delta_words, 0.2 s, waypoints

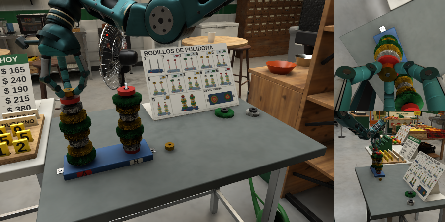R -259 205 581, 0 100 0, 54 0 84, 25, tips 0 -23 152, 16 10 151, -18 10 152. Base. Camera 452, -1 42 91, 100 2 0

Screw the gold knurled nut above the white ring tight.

R near 1 cw 28 close 17t500530484i468482476m532482476 B500500500
